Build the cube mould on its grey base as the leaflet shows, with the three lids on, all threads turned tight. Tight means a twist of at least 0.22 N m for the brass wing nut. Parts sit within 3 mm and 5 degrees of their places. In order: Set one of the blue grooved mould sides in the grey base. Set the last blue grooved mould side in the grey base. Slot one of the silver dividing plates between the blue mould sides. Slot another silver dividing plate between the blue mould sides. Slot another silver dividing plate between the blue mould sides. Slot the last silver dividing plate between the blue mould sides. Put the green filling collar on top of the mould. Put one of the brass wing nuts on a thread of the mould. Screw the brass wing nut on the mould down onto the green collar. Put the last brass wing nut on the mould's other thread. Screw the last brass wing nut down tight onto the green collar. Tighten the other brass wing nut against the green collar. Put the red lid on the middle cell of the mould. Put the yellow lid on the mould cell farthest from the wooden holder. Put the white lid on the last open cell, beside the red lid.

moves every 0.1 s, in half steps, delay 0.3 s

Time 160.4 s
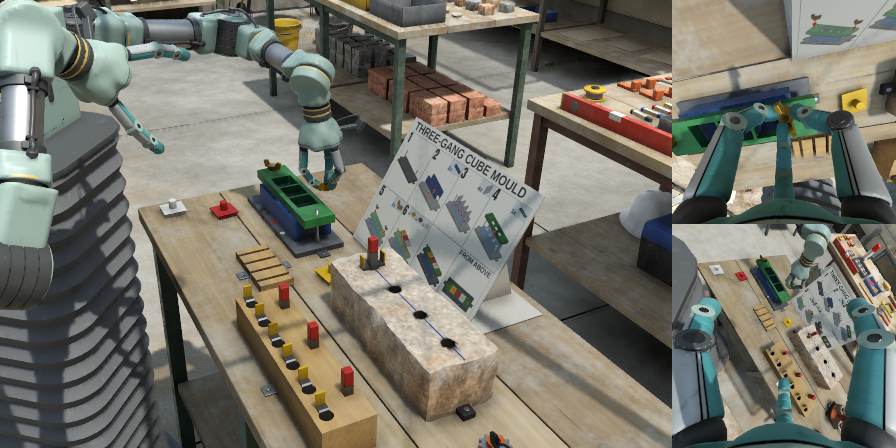C529 R431592510538558572589498454142t500418647i571541647m429541647e404614426 L496673604510600501574493433013t500516646i511493646m487492646e442605655

L490528490
L496520499
hold
Li476512483m524517481
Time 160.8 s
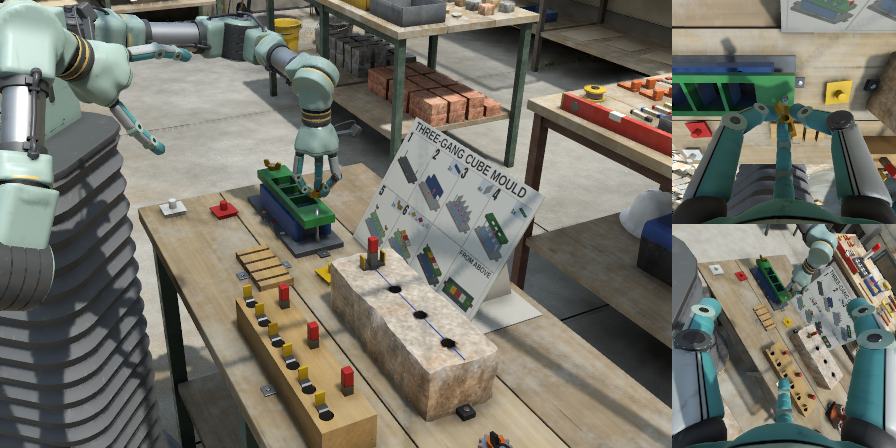C529 R431592509538558572589498454142t500418647i571541647m429541647e404614426 L492673594500600500583500444013t500516646i511493646m487492646e447607649

L499498499
hold
hold
hold
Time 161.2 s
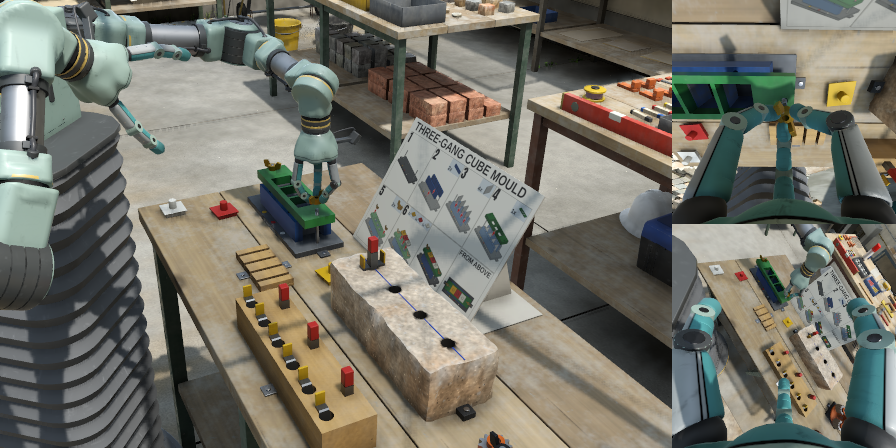C529 R431592510538558572589498454142t500418647i571541647m429541647e404614426 L492676594500600500583500444013t500516646i511493646m487492646e447608648

hold
L497498503
hold
hold
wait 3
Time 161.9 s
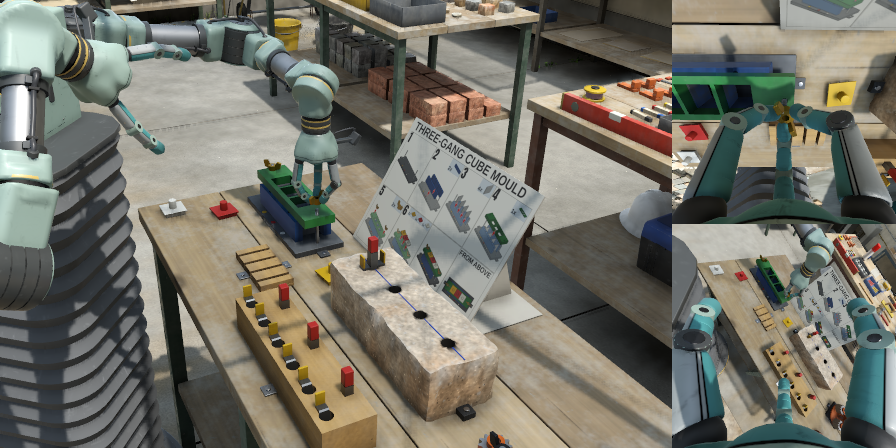C529 R431592510538558572589498454142t500418647i571541647m429541647e404614426 L492676594500600500583500444013t500516646i510493646m487493646e447608648

Lt500479489i477512484m524518481
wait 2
L497500500
L499504501497500500500
L499508501494500500500
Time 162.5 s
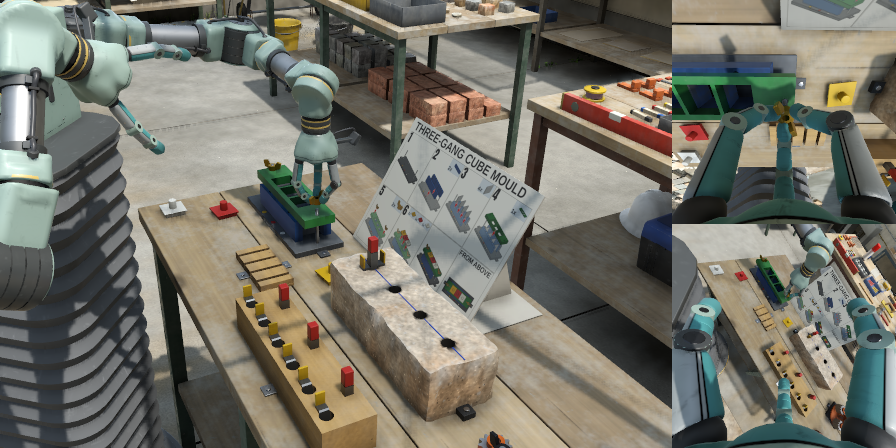C529 R431592510538558572589498454142t500418647i571541647m429541647e404614426 L492676594500600500583500444013t500516646i510493646m487493646e447608649

L499510501
L497512503
L497512500
L497512500
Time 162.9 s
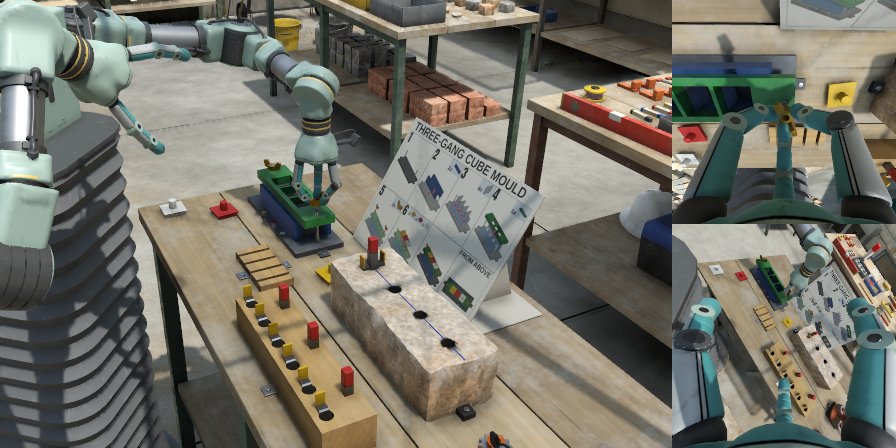C529 R431592509538558572589498454142t500418647i571541647m429541647e404614426 L492677594500600498583499444013t500516646i510493646m487493646e446609649

L499510499
L497510500
L497510500
L497510500
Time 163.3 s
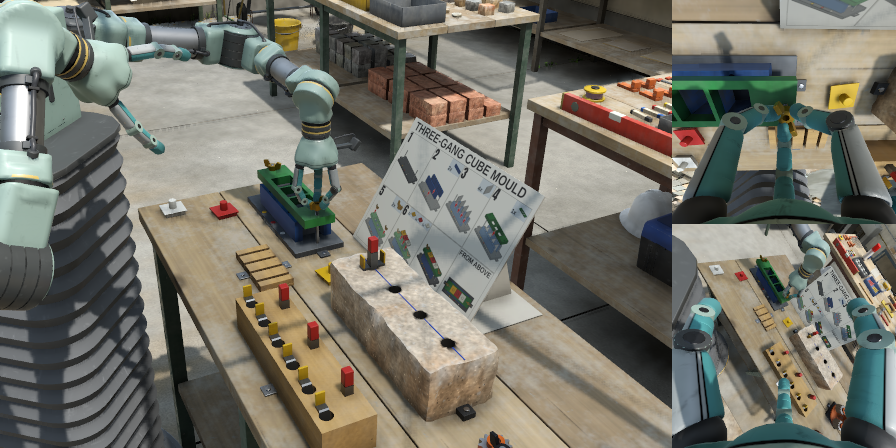C529 R431592510538558572589498454142t500418647i571541647m429541647e404614426 L492680595500600497583498444013t500516646i510493646m487493646e446610649

hold
hold
Lt499479488i478512485m524518480
hold
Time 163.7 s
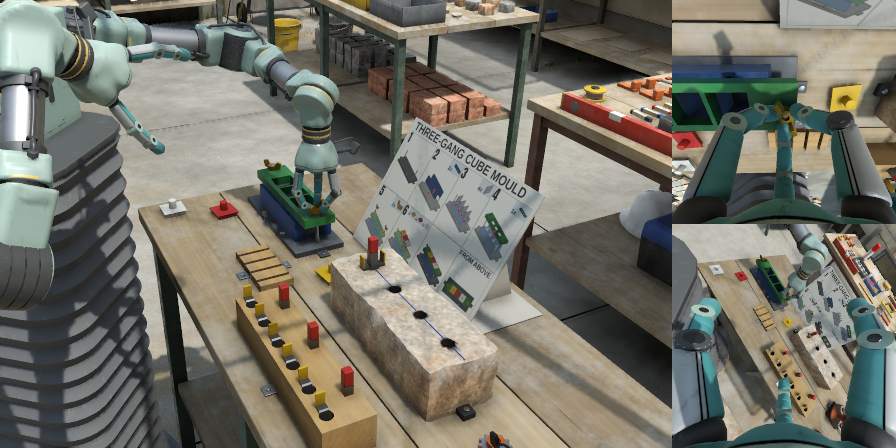C529 R431592510538558572589498454142t500418647i571541647m429541647e404614426 L492682595500600497583499444013t500516646i510493646m487493646e446612649

hold
L500498500500540500500
L500496500500578500500
L501496499500602500500
L501496499500604500500
L501496499500602500500t499481490i484515488m525513483
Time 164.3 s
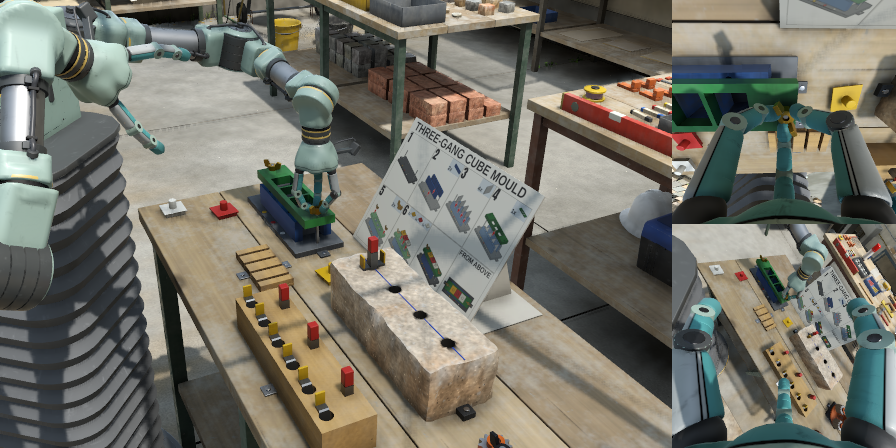C529 R431592510538558572589498454142t500418647i571541647m429541647e404614426 L492682595500600497581498441013t500516646i510493646m487493646e446612649

L501496499500606500500t499480489i484519486m529512480
L500496497500610500500t499482490i487518489m527510483
L500496497500614500500t499479488i484520486m529511480
L501496496500614500500t499479488i485520486m529510480
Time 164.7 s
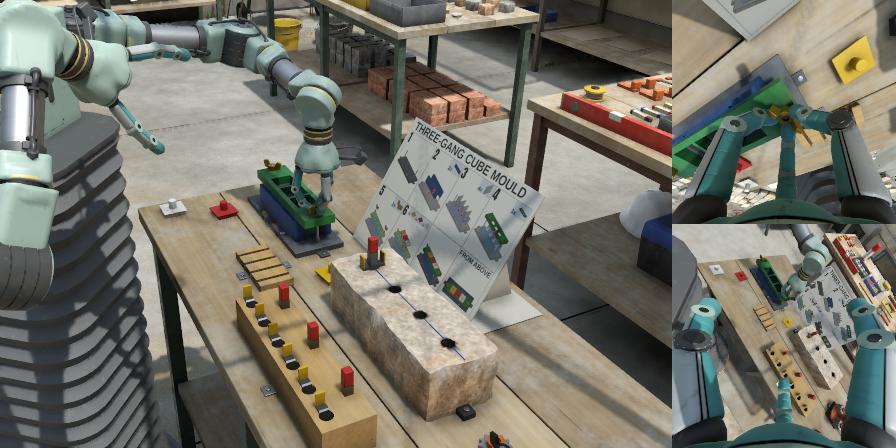C529 R431592510538558572589498454142t500418647i571541647m429541647e404614426 L492682595498600498534499406014t500516646i507489645m484498645e447608648

L501496496500612500500t499479489
L501496496500608500500t499480489i485521486m529510480
L500496494500602500500t499479489
L499496496500594500500t498479489i485521486m529509481
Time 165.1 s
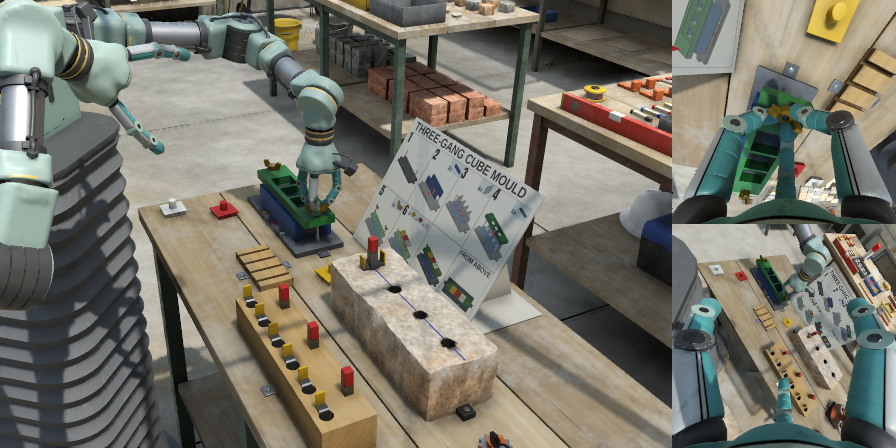C529 R431592510538558572589498454142t500418647i571541647m429541647e404614426 L492682594497600499470499405013t500516646i508490645m485497645e449605646

L499496496500584500500t498479488i485521486
L499496496500572500500t498479488m529509481
L497498494500558500500t498478488i483521485
L497498494500536500500t498478488
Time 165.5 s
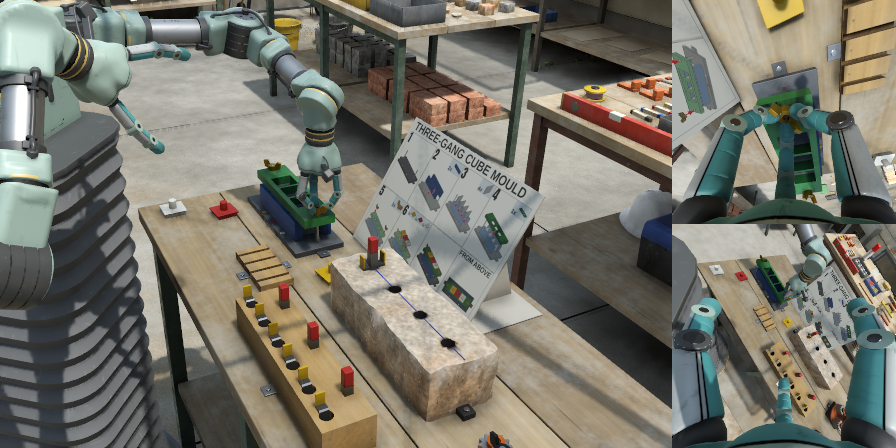C529 R431592510538558572589498454142t500418647i571541647m429541647e404614426 L493682594497600501421499438013t500516647i509491646m486496645e450602645

L497498494500518500500t498478488m527510482
Lt498478488
Lt498478488
Lt498478488
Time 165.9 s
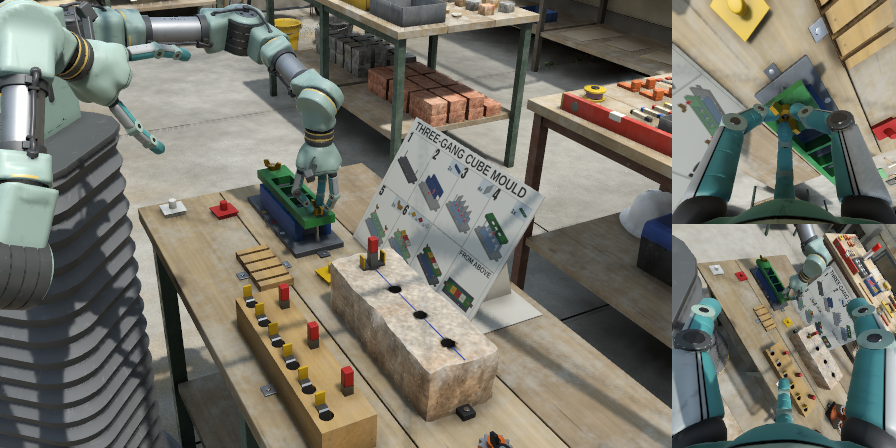C529 R431592510538558572589498454142t500418647i571541647m429541647e404614426 L493682594498600502405499470013t500517647i510492646m488494645e450601644

Lt499483491i484513489m521508487
L497496494t500494497i495506497m508503496
Lt500501500i501500500m499500500
L499494496t500502500i502499500m499499500
L499494496t500503500i503499500m498498500
Lt500503500i504499500m498498500
